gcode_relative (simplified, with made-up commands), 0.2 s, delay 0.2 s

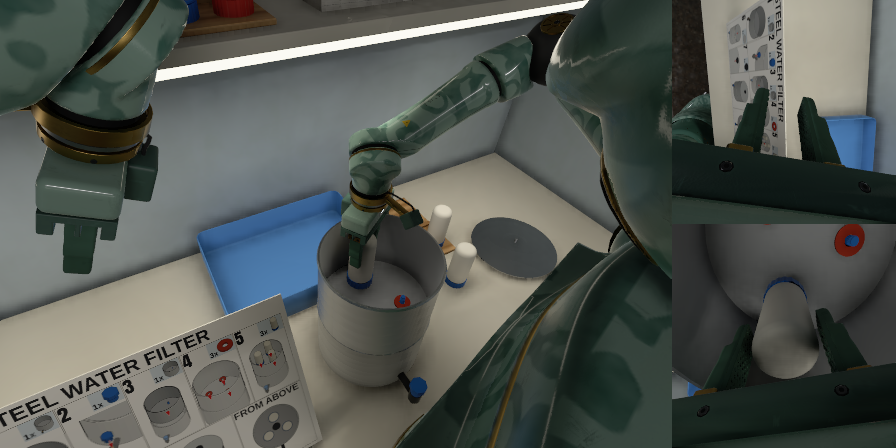R 409 -195 242, 0 0 -100, -30 95 0, 57. L 416 192 521, 26 33 -91, 88 -46 9, 28. Base. Camera 91 196 784, 51 -51 -69, -68 -73 3

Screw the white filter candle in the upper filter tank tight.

T1 G91 G1 X0.0 Y0.0 Z0.0 A0.0 B0.0 C0.0 S41.3
